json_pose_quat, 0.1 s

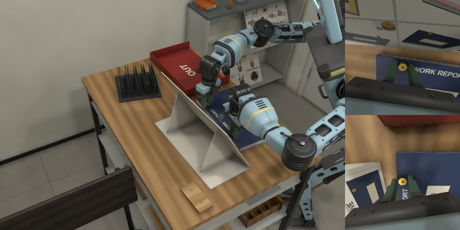R 616 49 42, 0 0 -100, -69 -72 0, 30. L 498 231 39, -1 1 -100, 48 -88 -2, 29. Base. Camera 645 1238 1020, 8 -74 -66, -99 -11 0
{"right": {"position": [0.616, 0.049, 0.042], "rotation": [0.001, -0.928, 0.372, 0.002], "gripper": 0.030}, "left": {"position": [0.498, 0.231, 0.039], "rotation": [0.009, -0.969, -0.248, 0.004], "gripper": 0.029}, "base": [0.000, 0.000, 0.000]}

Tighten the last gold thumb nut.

{"right": {"position": [0.616, 0.049, 0.041], "rotation": [0.000, -0.989, 0.149, 0.002]}, "left": {"rotation": [0.007, -0.886, -0.464, 0.005]}}
